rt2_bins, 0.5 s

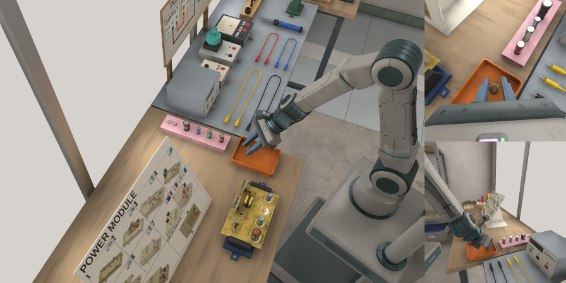R 479 155 37, 32 49 -81, 83 -55 0, 26. Camera 115 844 1140, 35 -46 -82, -76 -65 5

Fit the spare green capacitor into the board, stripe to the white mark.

0 139 129 168 136 118 104 184
